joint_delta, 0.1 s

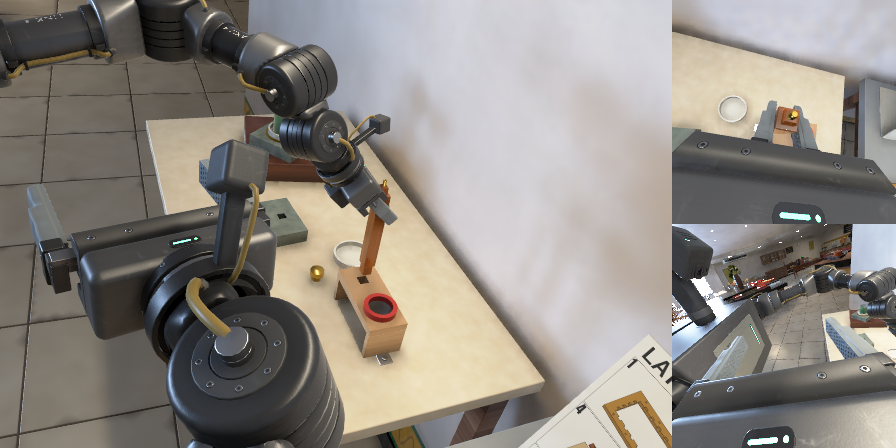R joints 63 56 -18 132 -38 42 -68, 339 -155 1314, -20 98 -7, 98 19 -5, 110. L joints 98 17 -99 80 -63 -29 -32, 739 133 1024, 68 -1 -73, -1 -100 0, 22. Torso joints 731. Base. Camera 323 -519 1567, 36 71 -61, 92 -36 13

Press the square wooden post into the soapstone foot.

L502510501514496498504489 B500500500
